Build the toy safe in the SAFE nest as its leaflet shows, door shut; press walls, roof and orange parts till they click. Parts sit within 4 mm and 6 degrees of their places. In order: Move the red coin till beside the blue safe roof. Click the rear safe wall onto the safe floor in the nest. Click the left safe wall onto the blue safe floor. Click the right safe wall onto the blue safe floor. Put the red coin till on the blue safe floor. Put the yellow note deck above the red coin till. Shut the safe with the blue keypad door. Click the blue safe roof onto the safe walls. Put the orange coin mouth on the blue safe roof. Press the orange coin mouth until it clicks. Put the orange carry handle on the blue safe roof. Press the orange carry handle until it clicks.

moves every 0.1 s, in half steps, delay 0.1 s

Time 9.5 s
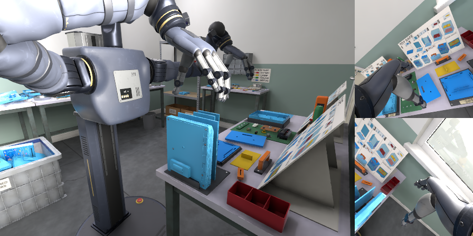C517 R513514349500600500585500447096t515488623i521606624m504606625r487607622l472604602e437486305 L565514450501600500415500553096t515512623i521394624m504394625r487393622l472396602e536508531

hold
R500494500 L500494500
R500480500e500482500 L500480500e500482500
R500464500e500464500 L500464500e501464498
R500450500e500454500 L498452499e501454498
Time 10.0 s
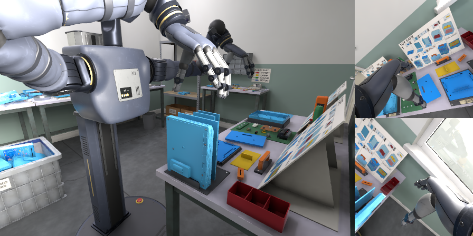C517 R513511349500600500585500447096t515488623i521606624m504606625r487607622l472604602e438485305 L565511450500600500415500553096t515512623i521394624m504394625r488393622l472396602e537506531

R497450501e500454500 L497450501e504456497
R498454499e500456500 L500452500e501456498
R500464500e498458499 L500464500e496458503
R500478500e498472499 L500478500e494468506
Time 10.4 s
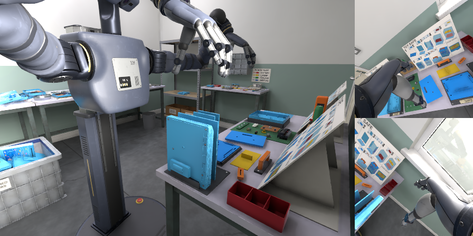C517 R513501349500600500585500447096t515488623i521606624m504606625r487607622l472604602e438475305 L565500450501600500415500553096t515512623i521394624m504394625r488393622l472396602e537497530

hold
R500500500
hold
hold
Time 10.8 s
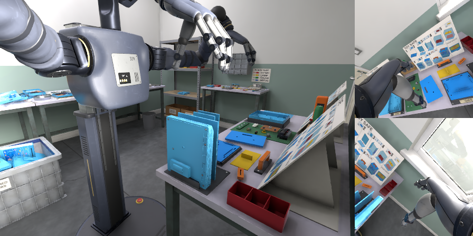C517 R513499349500600500585500447096t515488623i521606624m504606625r487607622l472604602e437472305 L565499450501600500415500553096t515512623i521394624m504394625r488393622l472396602e536493531

hold
B500500503
B500500509
B500500519
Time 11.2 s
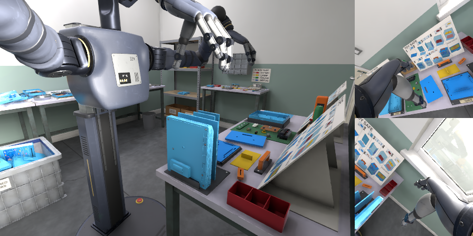C517 R513499349500600500585500448096t515488623i521606624m504606625r487607622l472604602e438472305 L565499451501600500415500553096t515512623i521394624m504394625r488393622l472396602e536493531

B500500530
R501500503 L500500504 B500500539
B500500547
R501500503 B500500555
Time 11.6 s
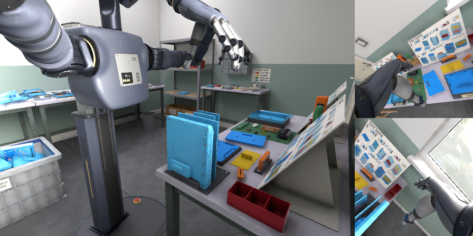C517 R521499357500600500590500456096t515488623i521606624m504606625r487607622l472604602e448472306 L563499463501600500411500545096t515512623i521394624m504394625r488393622l472396602e528493540

B500500563
B500500569
B500500573
R499498502 L499500502 B500500577
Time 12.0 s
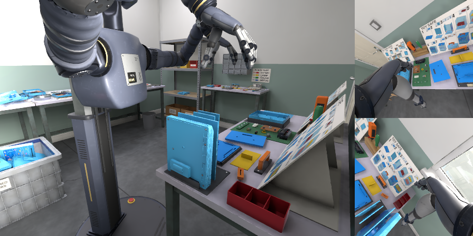C517 R535500376500600500596500473096t515488623i521606624m504606625r487607622l472604602e472472311 L556499488500600500404500527096t515512623i521394624m504394625r488393622l472396602e508493556

L499500502 B500500580
B500500583
B500500584
R500500500 B500500583
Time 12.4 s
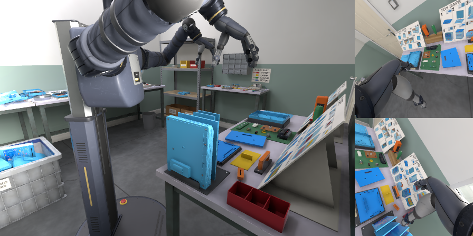C517 R547499403500600500600500497096t515488623i521606624m504606625r487607622l472604602e500471325 L540499517500600500400500504096t515512623i521394624m504394625r488393622l472396602e479493571

B500500581
B500500578
B500500574
B500500569
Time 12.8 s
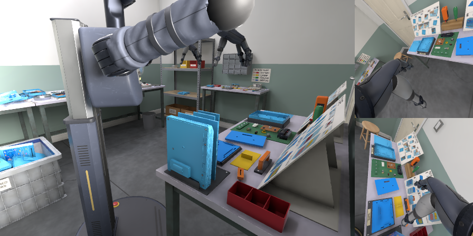C517 R552499432500600500598500521096t515488623i521606624m504606625r487607622l472604602e525472345 L519499541500600500402500480096t515512623i521394624m504394625r487393622l472396602e445493579

B500500563
B500500556
B500500548
B500500540
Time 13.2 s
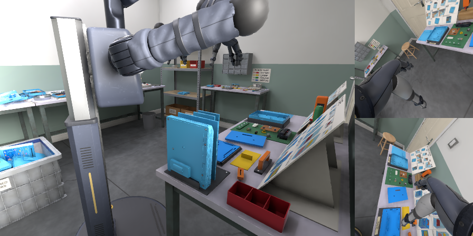C517 R551499454500600500593500538096t515488623i521606624m504606625r487607622l472604602e541472365 L499499555500600500407500463096t515512623i521394624m504394625r487393622l472396602e418493579

B500500531
L502500496 B500500521
R500500496 B500500511
L504498497
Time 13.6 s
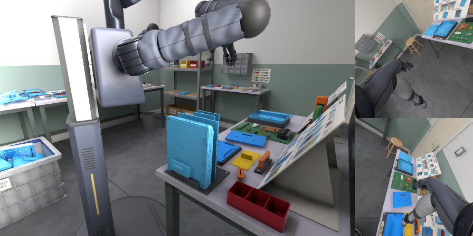C517 R549499464500600500589500545096t515488623i521606624m504606625r487607622l472604602e548471376 L489499560500600500411500455096t515512623i521394624m504394625r488393622l472396602e405493577

B500500501
B500500502
B500500504
B500500506
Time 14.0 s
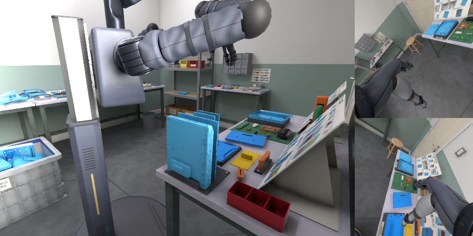C517 R549499464500600500589500546096t515488623i521606624m504606625r487607622l472604602e548472377 L488499560500600501411500454096t515512623i521394624m504394625r488393622l472396602e404493577

B500500508
B500500510
B500500511
B500500512
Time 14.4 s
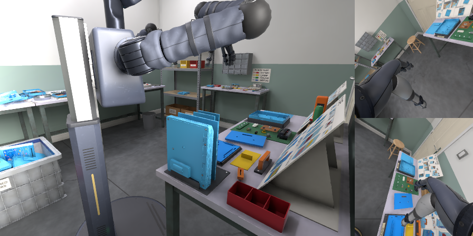C517 R548499467500600500588500548096t515488623i521606624m504606625r487607622l472604602e550472379 L485499562500600501412500452096t515512623i521394624m504394625r488393622l472396602e401493577

B500500512
B500500514
B500500515
B500500516
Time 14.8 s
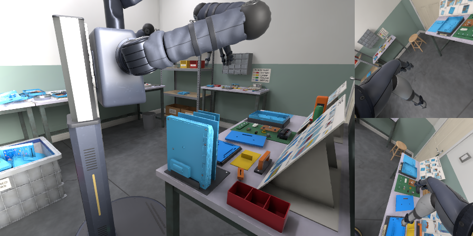C517 R547499472500600500586500552096t515488623i521606624m504606625r487607622l472604602e552472384 L481499564500600501414500449096t515512623i521394624m504394625r488393622l472396602e396493576

B500500516
B500500517
B500500518
B500500518
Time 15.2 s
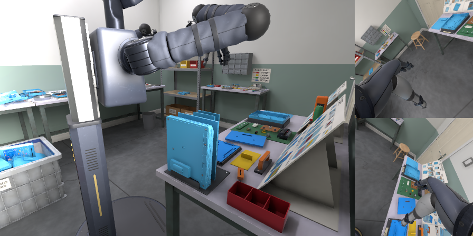C517 R545499477500600500583500556096t515488623i521606624m504606625r487607622l472604602e554472390 L474499566500600501417500445096t515512623i521394624m504394625r488393622l472396602e390493574

B500500518
B500500518
B500500518
B500500518
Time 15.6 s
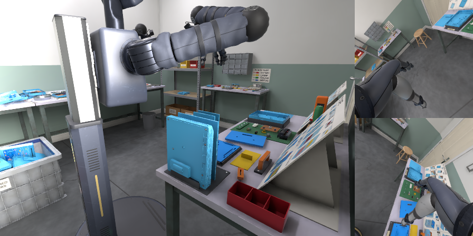C517 R543499484500600500580500560096t515488623i521606624m504606625r487607622l472604602e557472397 L467499568500600501420500440096t515512623i521394624m504394625r488393622l472396602e382493571

B500500517
B500500517
B500500516
B500500516
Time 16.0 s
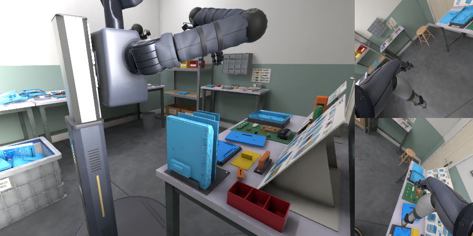C517 R540499489500600500577500564096t515488623i521606624m504606625r487607622l472604602e558472403 L461499570500600501423500436096t515512623i521394624m504394625r488393622l472396602e376493569

B500500515
B500500514
B500500512
B500500511
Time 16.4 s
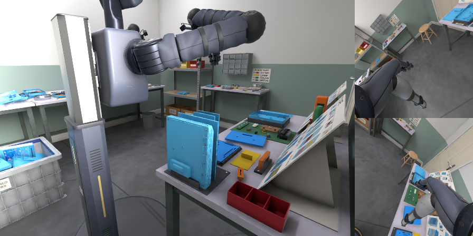C517 R538499494500600500574500567096t515488623i521606624m504606625r487607622l472604602e560472409 L455499571500600501426500433096t515512623i521394624m504394625r488393622l472396602e370493566

B500500510
B500500509
B500500508
B500500506
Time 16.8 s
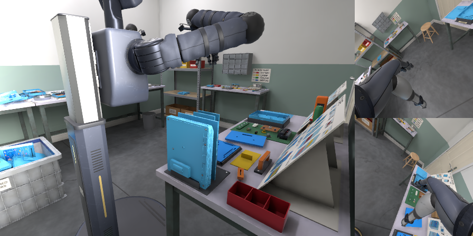C517 R537499497500600500572500569096t515488623i521606624m504606625r487607622l472604602e561472413 L451499572500600501428500431096t515512623i521394624m504394625r487393622l472396602e366493564

B500500504
B500500502
hold
hold
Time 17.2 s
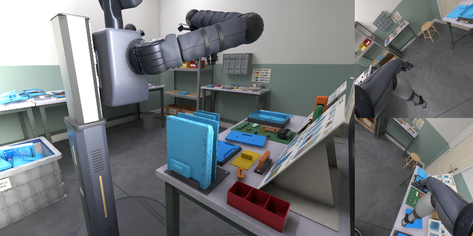C517 R536499498500600500571500570096t515488623i521606624m504606625r487607622l472604602e561472415 L450499572500600501428500430096t515512623i521394624m504394625r488393622l472396602e364493564

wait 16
B500500503
B500500507
B500500508
hold
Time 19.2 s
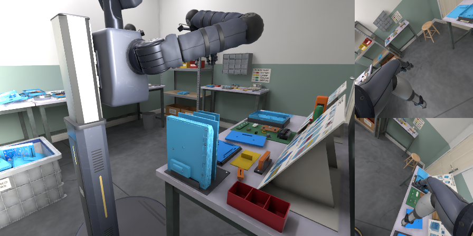C517 R535499499500600500571500571096t515488623i521606624m504606625r487607622l472604602e561472416 L449499572500600501429500430096t515512623i521394624m504394625r488393622l472396602e363493563

hold
hold
hold
hold
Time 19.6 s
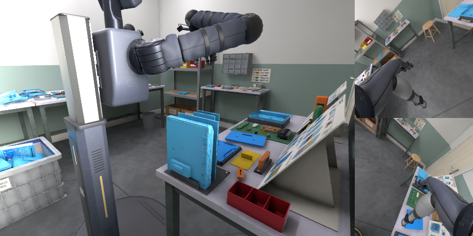C517 R535499500500600500570500571096t515488623i521606624m504606625r487607622l472604602e561472417 L448499573500600501430500429096t515512623i521394624m504394625r488393622l472396602e362493562

hold
hold
hold
hold
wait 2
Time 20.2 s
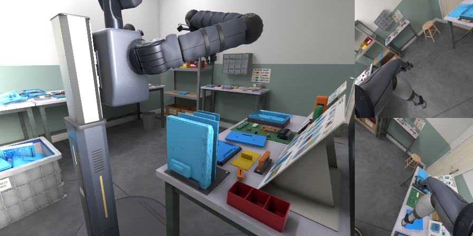C517 R535499500500600500570500571096t515488623i521606624m504606625r487607622l472604602e561472417 L448499573500600501429500429096t515512623i521394624m504394625r488393622l472396602e362493563

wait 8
B500500499
B500500496
B500500491
B500500486
B500500482
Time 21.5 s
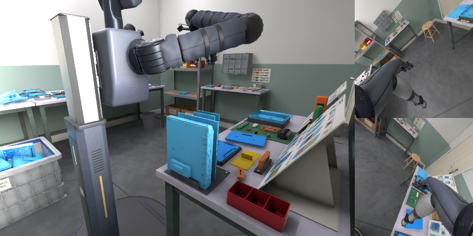C517 R535499499500600500571500571096t515488623i521606624m504606625r487607622l472604602e561472415 L449499572500600501429500430096t515512623i521394624m504394625r487393622l472396602e364493563

B500500478
R501500498 B500500474
B500500471
L503500499 B500500467
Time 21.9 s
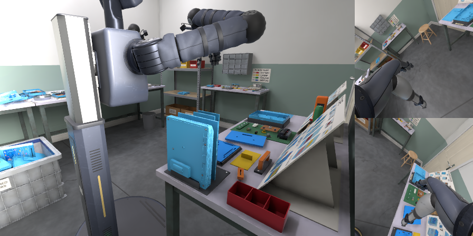C517 R539499492500600500575500566096t515488623i521606624m504606625r487607622l472604602e559472407 L457499571500600501424500434096t515512623i521394624m504394625r488393622l472396602e371493567

B500500463
B500500458
B500500455
B500500452
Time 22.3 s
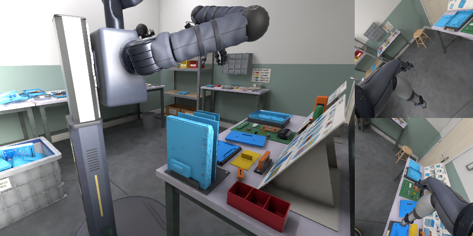C517 R544499480500600500582500557096t515488623i521606624m504606625r487607622l472604602e555472393 L472499567500600501418500443096t515512623i521394624m504394625r487393622l472396602e386493573

B500500448
B500500444
R501500498 B500500441
B500500439
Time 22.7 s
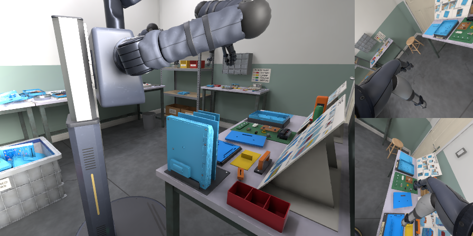C517 R549499462500600500590500544096t515488623i521606624m504606625r487607622l472604602e547472374 L491499559500600500410500456096t515512623i521394624m504394625r488393622l472396602e407493578

B500500436
B500500432
B500500429
L501498498 B500500427
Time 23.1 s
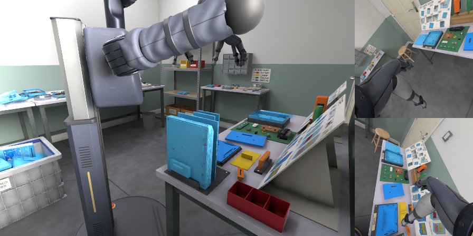C517 R552499439500600500596500527096t515488623i521606624m504606625r487607622l472604602e533472353 L513499546500600500403500474096t515512623i521394624m504394625r488393622l472396602e434493580

B500500425
B500500423
R498498499 L498500499 B500500421
B500500419
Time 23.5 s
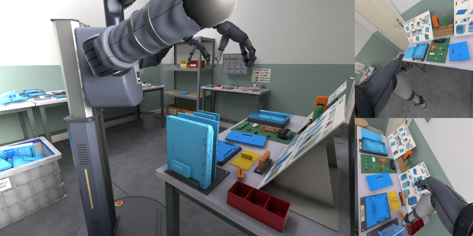C517 R549500412500600500600500505096t515488623i521606624m504606625r487607622l472604602e512472333 L535499524500600500400500496096t515512623i521394624m504394625r488393622l472396602e465493575

R498500499 B500500416
B500500415
B500500414
B500500413
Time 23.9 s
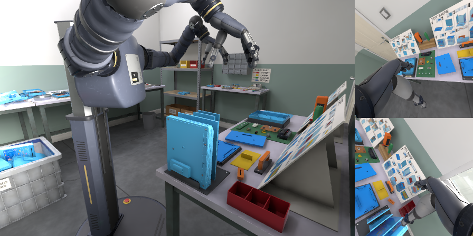C517 R539499383500600500598500480096t515488623i521606624m504606625r487607622l472604602e483472316 L552499496500600500402500520096t515512623i521394624m504394625r488393622l472396602e498493562

B500500411
B500500411
B500500410
B500500410
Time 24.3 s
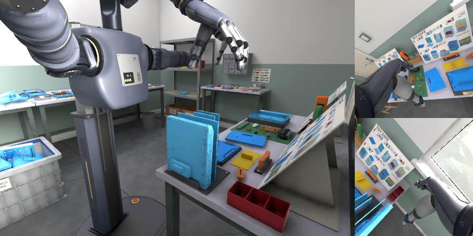C517 R521500357500600500590500456096t515488623i521606624m504606625r487607622l472604602e450472306 L563499463500600500411500545096t515512623i521394624m504394625r488393622l472396602e527493541

B500500409
B500500410
L498500499 B500500410
B500500411
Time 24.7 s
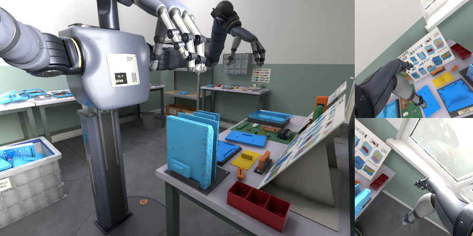C517 R496500336500600500575500434096t515488623i521606624m504606625r487607622l472604602e414472305 L565499426500600500426500567096t515512623i521394624m504394625r488393622l472396602e551493511

B500500411
B500500412
B500500413
B500500414
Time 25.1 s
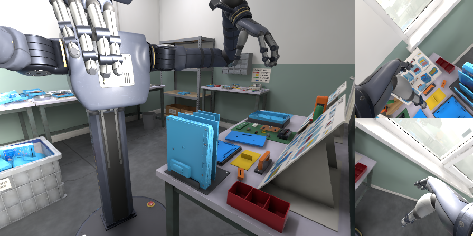C517 R467500322500600500555500416096t515488623i521606624m504606625r487607622l472604602e380472314 L557499391500600500446500584096t515512623i521394624m504394625r487393622l472396602e566493477

B500500415
B500500417
B500500419
B500500421
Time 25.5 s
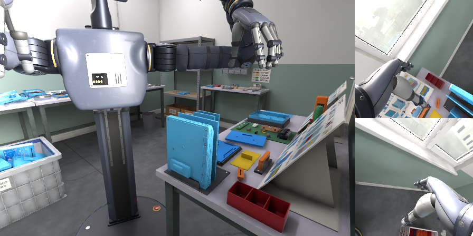C517 R437500316500600500532500405096t515488623i521606624m504606625r487607622l472604602e351472330 L541499361500600500468500595096t515512623i521394624m504394625r488393622l472396602e571493442

B500500423
B500500426
B500500428
L502500501 B500500431
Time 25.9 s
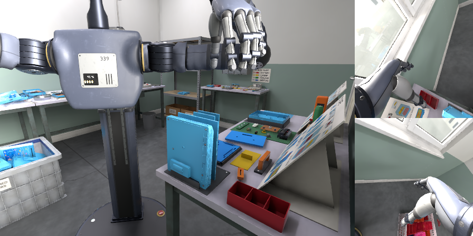C517 R409500318500600500510500400096t515488623i521606624m504606625r487607622l472604602e328472351 L521499338500600500491500600096t515512623i521394624m504394625r488393622l472396602e568493410

B500500434
B500500437
B500500439
B500500443
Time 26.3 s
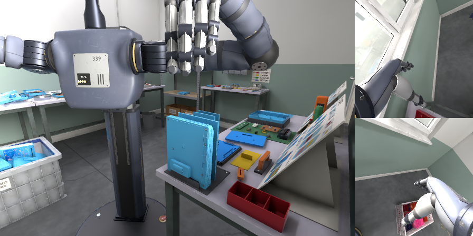C517 R386500324500600500490500400096t515488623i521606624m504606625r487607622l472604602e313472372 L500499322500600500510500599096t515512623i521394624m504394625r487393622l472396602e560493383

B500500446
B500500450
L502498501 B500500453
B500500457
